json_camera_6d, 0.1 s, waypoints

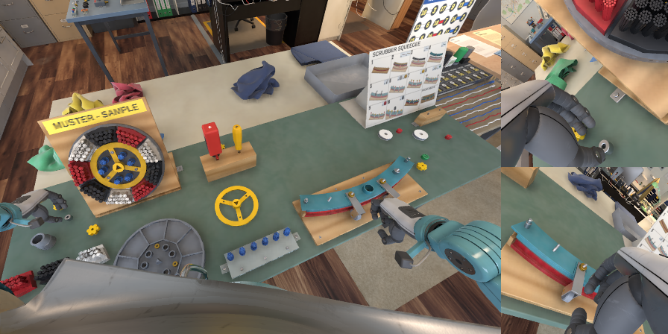R 324 152 530, 0 57 82, -4 -82 57, 13, tips 17 27 106, 17 67 108, 7 44 74. L -587 139 635, -1 55 84, 30 80 -52, 27, tips 15 -26 125, 23 -67 125, 6 -68 125. Base. Camera 650, 0 -58 -82
{"right": {"position": [0.324, 0.152, 0.530], "rotation": [-0.999, 0.036, -0.024, -0.043, -0.818, 0.573], "gripper": 0.013, "thumb": [0.017, 0.027, 0.106], "index": [0.017, 0.067, 0.108], "middle": [0.007, 0.044, 0.074]}, "left": {"position": [-0.587, 0.139, 0.635], "rotation": [0.953, -0.246, 0.176, 0.302, 0.800, -0.518], "gripper": 0.027, "thumb": [0.015, -0.026, 0.125], "index": [0.023, -0.067, 0.125], "middle": [0.006, -0.068, 0.125]}, "base": [0.000, 0.000, 0.000]}

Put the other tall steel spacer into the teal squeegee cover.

{"right": {"position": [0.324, 0.152, 0.530], "rotation": [-0.999, 0.036, -0.024, -0.043, -0.818, 0.573], "gripper": 0.013, "thumb": [0.017, 0.027, 0.106], "index": [0.017, 0.067, 0.109], "middle": [0.007, 0.044, 0.073]}, "left": {"position": [-0.588, 0.143, 0.638], "rotation": [0.923, -0.313, 0.225, 0.385, 0.774, -0.502], "gripper": 0.026, "thumb": [0.015, -0.026, 0.125], "index": [0.023, -0.067, 0.125], "middle": [0.006, -0.067, 0.125]}, "base": [0.000, 0.000, 0.001]}
